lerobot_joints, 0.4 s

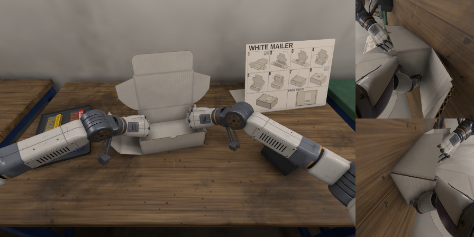R joints 50 38 -61 96 65 -39 -70, 633 -75 31, 74 7 -67, -14 99 -5, 3, tips 13 35 124, 22 53 124, 4 53 125, -12 53 122, -27 52 108. L joints 53 51 -69 110 50 -42 -42, 584 153 28, 67 13 -73, -7 99 12, 0, tips 16 -42 124, 20 -55 126, 5 -53 125, -13 -50 122, -28 -50 109. Torso joints 613. Base. Head 0 45. Camera 129 2 547, 71 0 -71, 0 -100 0
{"right_j1.pos": 50.4, "right_j2.pos": 37.9, "right_j3.pos": -61.3, "right_j4.pos": 95.5, "right_j5.pos": 65.1, "right_j6.pos": -38.7, "right_j7.pos": -70.0, "right_grip.pos": 3, "right_thumb_x.pos": 12.6, "right_thumb_y.pos": 34.7, "right_thumb_z.pos": 123.8, "right_index_x.pos": 21.7, "right_index_y.pos": 52.6, "right_index_z.pos": 123.6, "right_middle_x.pos": 3.7, "right_middle_y.pos": 53.0, "right_middle_z.pos": 125.0, "right_ring_x.pos": -11.8, "right_ring_y.pos": 52.9, "right_ring_z.pos": 121.6, "right_little_x.pos": -27.5, "right_little_y.pos": 51.9, "right_little_z.pos": 108.4, "left_j1.pos": 53.2, "left_j2.pos": 51.1, "left_j3.pos": -68.6, "left_j4.pos": 109.7, "left_j5.pos": 50.2, "left_j6.pos": -42.5, "left_j7.pos": -41.9, "left_grip.pos": 0, "left_thumb_x.pos": 15.5, "left_thumb_y.pos": -42.2, "left_thumb_z.pos": 123.7, "left_index_x.pos": 19.9, "left_index_y.pos": -54.5, "left_index_z.pos": 125.6, "left_middle_x.pos": 4.9, "left_middle_y.pos": -52.6, "left_middle_z.pos": 125.0, "left_ring_x.pos": -13.3, "left_ring_y.pos": -49.9, "left_ring_z.pos": 121.8, "left_little_x.pos": -27.7, "left_little_y.pos": -50.3, "left_little_z.pos": 109.0, "t1.pos": 612.9, "forward.pos": 0.0, "left.pos": 0.0, "turn_left.pos": 0.0, "pan.pos": 0.0, "tilt.pos": 45.0}

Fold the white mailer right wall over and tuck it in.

{"right_j1.pos": 49.0, "right_j2.pos": 38.4, "right_j3.pos": -61.4, "right_j4.pos": 94.6, "right_j5.pos": 66.6, "right_j6.pos": -35.4, "right_j7.pos": -73.8, "right_grip.pos": 0, "right_thumb_x.pos": 17.7, "right_thumb_y.pos": 74.9, "right_thumb_z.pos": 101.9, "right_index_x.pos": 19.6, "right_index_y.pos": 35.1, "right_index_z.pos": 114.7, "right_middle_x.pos": 5.3, "right_middle_y.pos": 41.3, "right_middle_z.pos": 118.9, "right_ring_x.pos": -11.5, "right_ring_y.pos": 47.0, "right_ring_z.pos": 118.9, "right_little_x.pos": -27.4, "right_little_y.pos": 50.8, "right_little_z.pos": 108.1, "left_j1.pos": 51.6, "left_j2.pos": 50.3, "left_j3.pos": -69.0, "left_j4.pos": 108.5, "left_j5.pos": 48.2, "left_j6.pos": -41.2, "left_j7.pos": -41.4, "left_grip.pos": 0, "left_thumb_x.pos": 20.1, "left_thumb_y.pos": -79.3, "left_thumb_z.pos": 101.5, "left_index_x.pos": 19.5, "left_index_y.pos": -32.0, "left_index_z.pos": 114.6, "left_middle_x.pos": 5.0, "left_middle_y.pos": -41.4, "left_middle_z.pos": 119.0, "left_ring_x.pos": -11.6, "left_ring_y.pos": -44.0, "left_ring_z.pos": 118.8, "left_little_x.pos": -27.6, "left_little_y.pos": -50.2, "left_little_z.pos": 109.0, "t1.pos": 612.2, "forward.pos": 0.0, "left.pos": 0.0, "turn_left.pos": 0.0, "pan.pos": 0.0, "tilt.pos": 44.9}
